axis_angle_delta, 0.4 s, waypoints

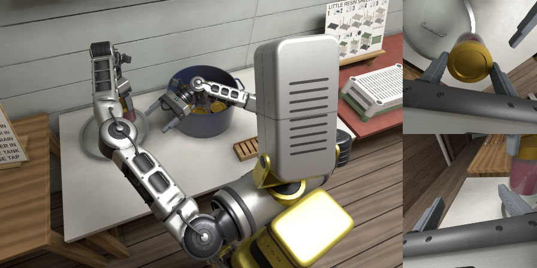R 494 131 247, -16 96 -24, 99 17 1, 96. L 605 210 292, 0 -1 -100, -95 -32 0, 72. Base. Camera -54 294 931, 49 -32 -81, -53 -84 2

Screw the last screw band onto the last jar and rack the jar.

right position: 0.0 -0.2 0.0; rotation: 0.11 0.44 0.89 0.4
left position: 0.0 -0.2 0.2; rotation: 0.71 -0.58 -0.40 0.1; gripper: 6.7
base: 0.0 0.0 -10.4
